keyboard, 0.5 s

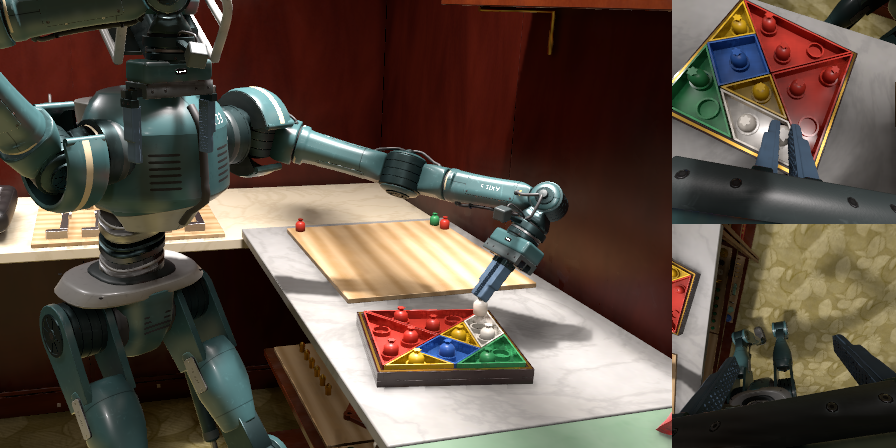R -221 201 1087, 0 100 0, -66 0 -75, 110. L 284 510 1383, -57 79 -23, -35 1 94, 11. Base. Camera 600, 1 27 96, 100 -3 0

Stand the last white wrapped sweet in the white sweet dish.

L> d1 f11 s1 x11
